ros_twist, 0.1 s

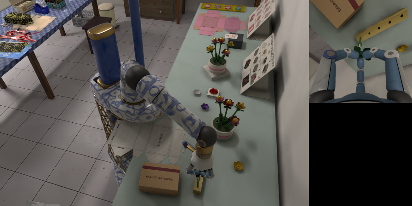R 614 -91 163, 0 0 -100, 48 88 0, 10, tips 0 -13 132, 12 7 132, -10 6 132. Base. Camera 886 -538 1085, -55 45 -70, 67 74 -5

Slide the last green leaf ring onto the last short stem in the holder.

twist: {linear: {x: -0.004, y: -0.013, z: -0.051}, angular: {x: 0.13, y: -0.04, z: 0.00}}
gripper: {position: 0.000}
thumb: {thumb_x: 0.000, thumb_y: 0.000, thumb_z: 0.000}
index: {index_x: 0.000, index_y: 0.000, index_z: 0.000}
middle: {middle_x: 0.000, middle_y: 0.000, middle_z: 0.000}
cmd_vel: {linear: {x: 0.000, y: 0.000}, angular: {z: 0.00}}
